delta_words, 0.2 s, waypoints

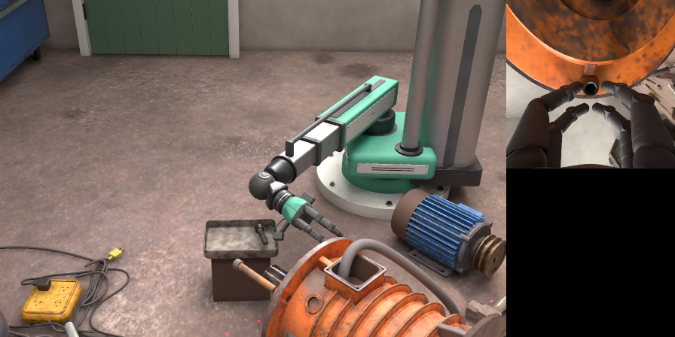R 184 879 1146, 68 16 -72, 41 73 55, 27, tips 19 -19 145, 18 24 147, -18 10 144, -18 -10 144. Camera 1184, 0 51 86, 100 1 0

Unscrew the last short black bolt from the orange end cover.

R left 4 up 4 near 6 tipaway 17 cw 4 tipright 19 close 5t499499501i500495499m500502503r500498503
